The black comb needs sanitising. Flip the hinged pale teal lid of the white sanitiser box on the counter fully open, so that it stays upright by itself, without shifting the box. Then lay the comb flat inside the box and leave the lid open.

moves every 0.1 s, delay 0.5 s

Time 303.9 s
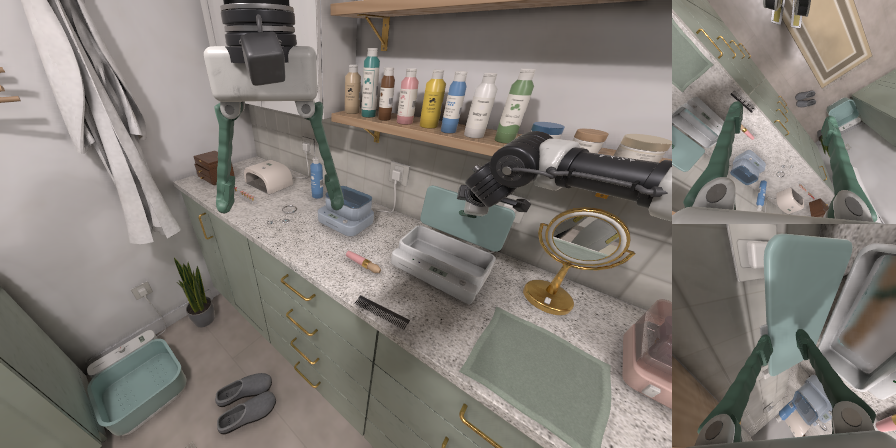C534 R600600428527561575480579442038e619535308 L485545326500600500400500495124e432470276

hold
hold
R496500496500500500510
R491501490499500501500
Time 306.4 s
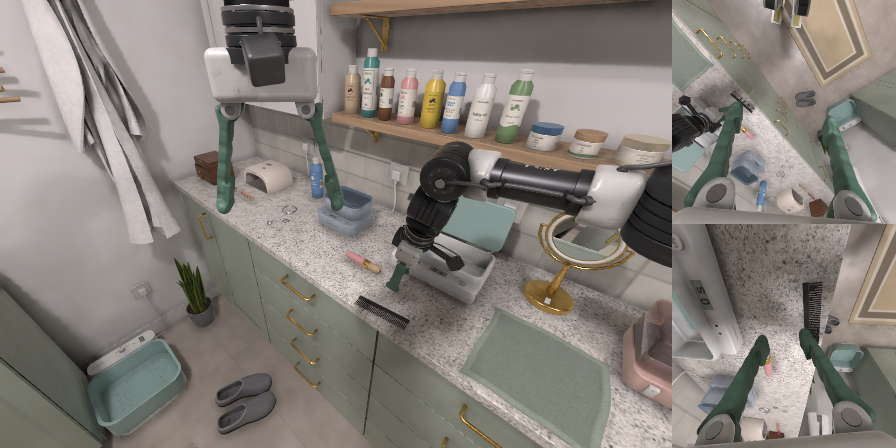C534 R540630377489597522445513418048e603541314 L485545326500600500400500495124e432470276

hold
hold
hold
R500505500
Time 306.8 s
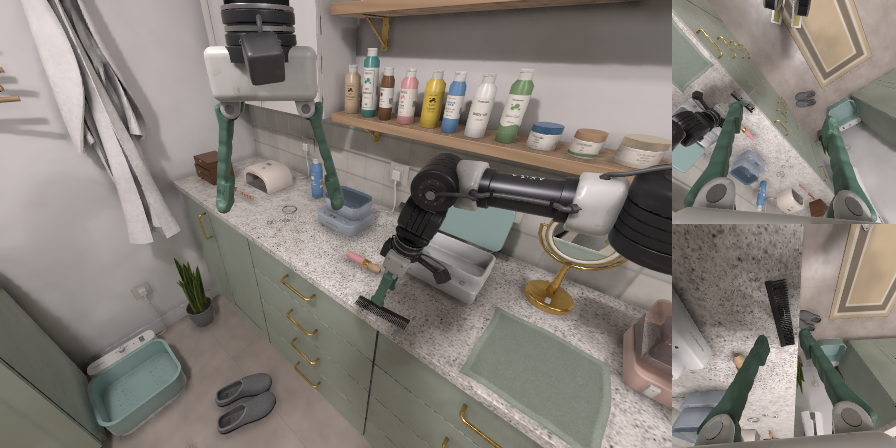C534 R532634370482597513443500418048e601542315 L485545326500600500400500495124e432470276

R500511501
R501519502
R501525502
R501526501
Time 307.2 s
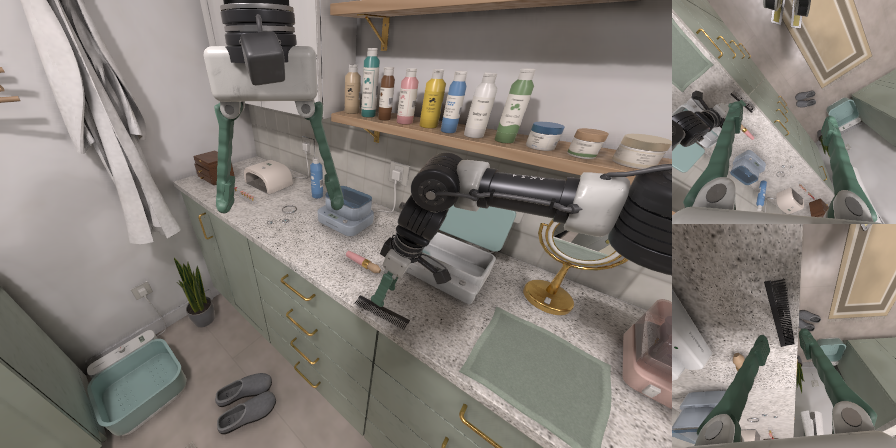C534 R532634370482597513443500418048e601542315 L485545326500600500400500495124e432470276

R500522501
R500517501
R500513500
R500509500
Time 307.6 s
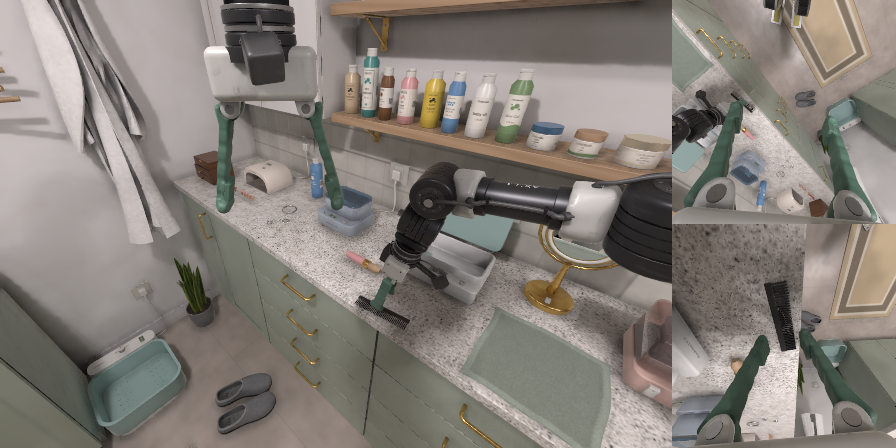C534 R533640371482597513443500418048e600545315 L485545326500600500400500495124e432470276

R500506500
R500504500500500500490
R500504500500500500490
R500504500500500500490
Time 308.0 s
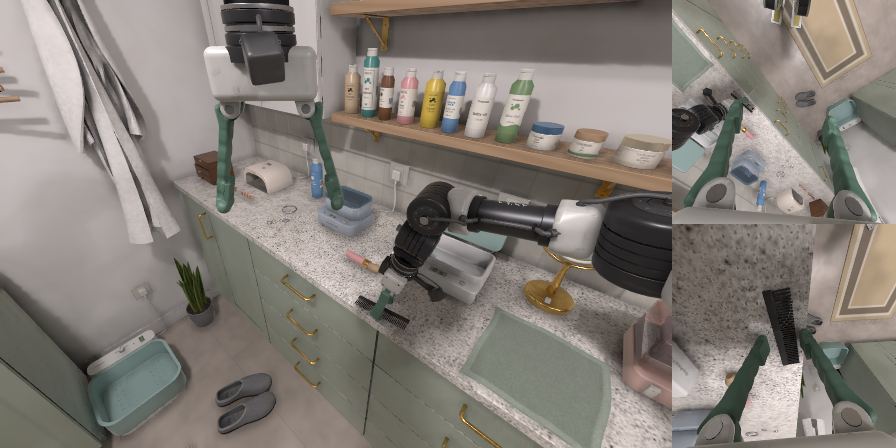C534 R533649371482598513443500418048e599551315 L485545326500600500400500495124e432470276

R500505501500500500475
hold
hold
hold
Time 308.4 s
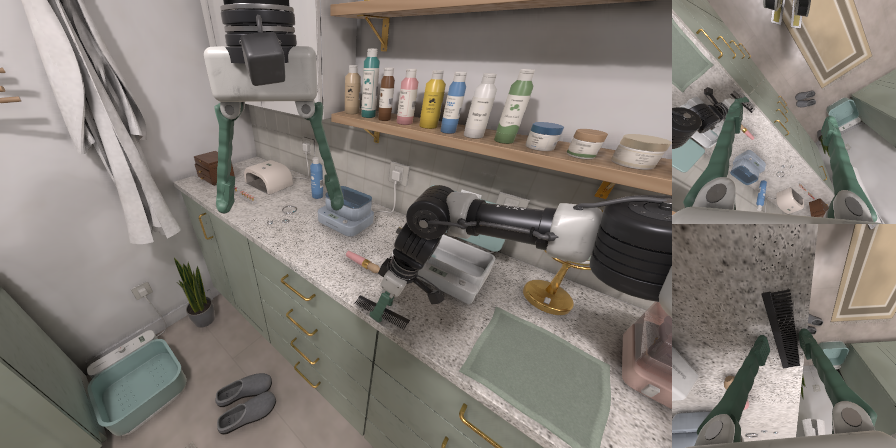C534 R533650371482597513443500418048e599552315 L485545326500600500400500495124e432470276

R500504500
R500503500
R500500500
R500495500
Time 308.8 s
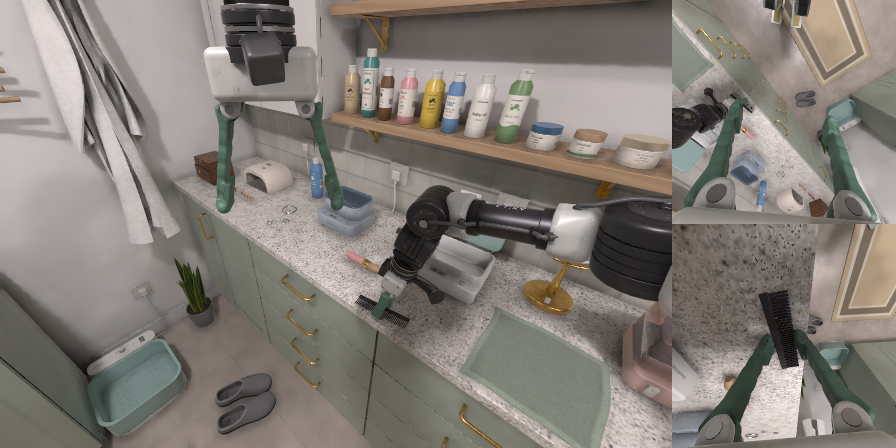C534 R533650371482597513443500418032e599552315 L485545326500600500400500495124e432470276

R500484500e501487501
R500474500
R500474500
R500481500
R500490500
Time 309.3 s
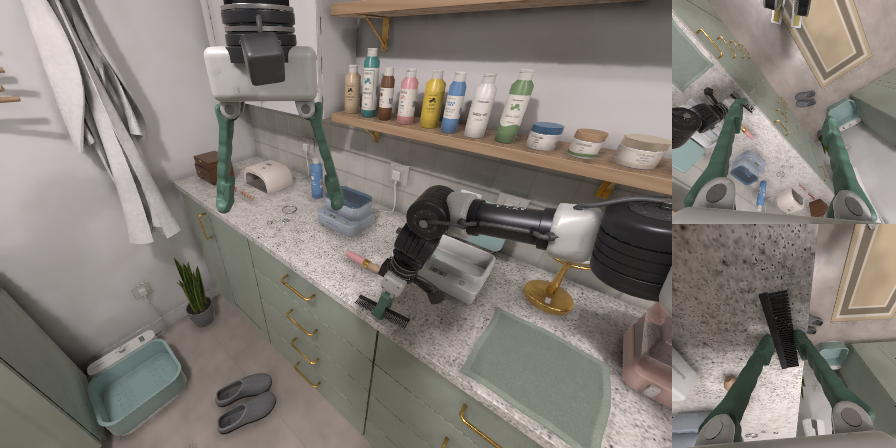C534 R533650371482597513443500418031e599552315 L485545326500600500400500495124e432470276

hold
R500500500
hold
R501499501
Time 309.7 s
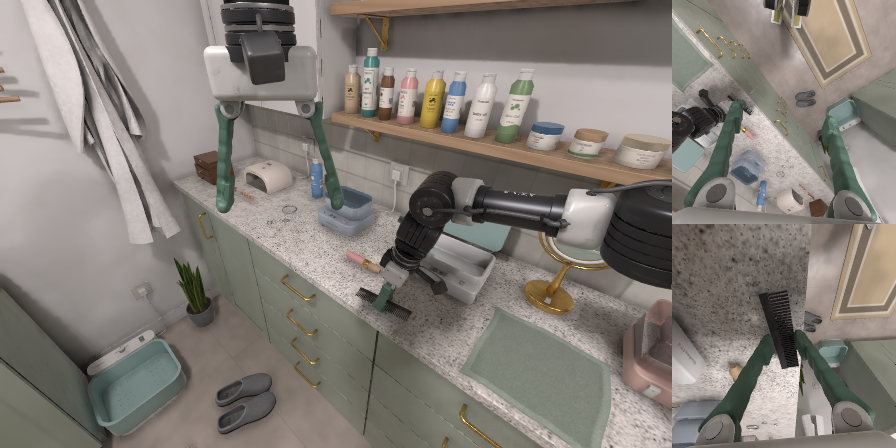C534 R533641371482597513443500418031e600546315 L485545326500600500400500495124e432470276

R505497503
R510493507501500499500
R518487513502501499500
R526482519502502498500
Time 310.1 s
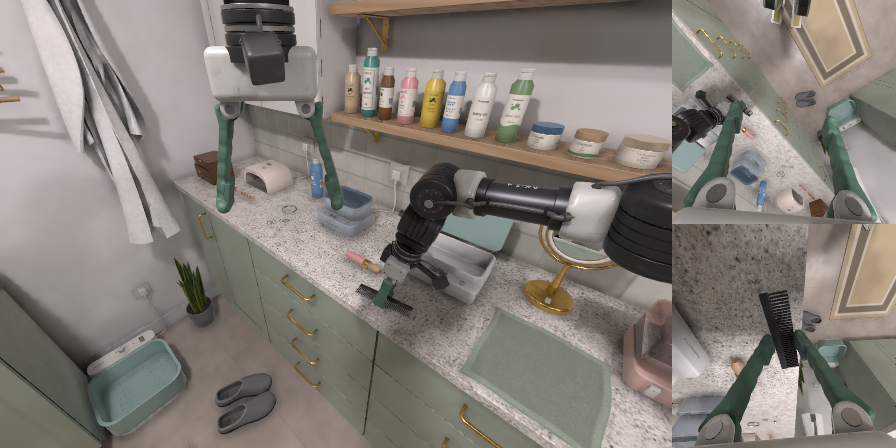C534 R533639371482597513443500418031e600545315 L485545326500600500400500495124e432470276

R531478522502502498500
R534478524503502497500
R537482526503502497500e506487497
R538487527503503497500e504488497
